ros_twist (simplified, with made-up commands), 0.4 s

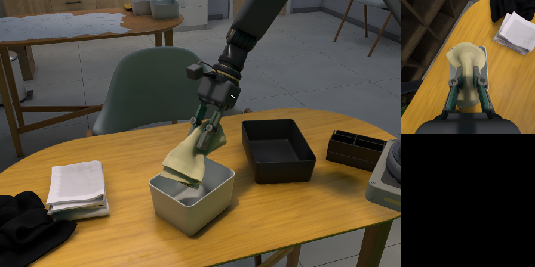R 524 14 175, 9 58 -81, 99 -15 0, 18. Camera 140 576 596, 48 -71 -51, -83 -56 0

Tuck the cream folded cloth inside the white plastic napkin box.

twist: {linear: {x: 0.003, y: 0.010, z: -0.048}, angular: {x: -0.11, y: 0.02, z: 0.02}}
gripper: {position: 0.009}
